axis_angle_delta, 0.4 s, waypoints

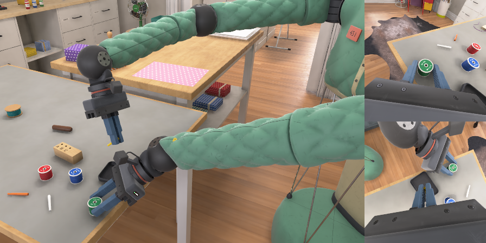R 970 122 126, -16 41 -90, 77 62 14, 6. L 1035 242 23, 84 9 -53, 10 -99 0, 39. Camera 960 813 573, -21 -84 -50, -97 23 1

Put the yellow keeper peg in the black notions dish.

right position: -0.3 -2.4 -2.4; rotation: -0.82 -0.45 0.36 12.9; gripper: 0.0
left position: 0.0 0.0 0.0; gripper: 5.8
